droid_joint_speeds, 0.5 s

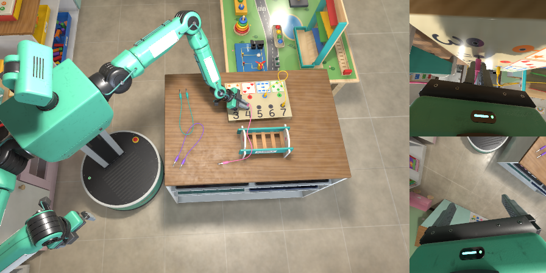R joints 97 45 -64 116 -70 115 -103, 457 -204 486, 0 0 -100, 0 100 0, 110. L joints 30 94 -82 98 -12 -36 130, 426 743 70, 62 50 -60, -62 78 0, 12. Torso joints 705. Base. Camera 770 72 1491, -24 25 -94, 69 72 1

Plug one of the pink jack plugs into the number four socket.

[0.00, 0.00, 0.00, 0.00, 0.00, 0.00, 0.00, 0.00, -0.01, -0.02, 0.00, -0.01, -0.01, 0.00, 0.01, 1.00, -0.001, 0.000, 0.000, 0.000]
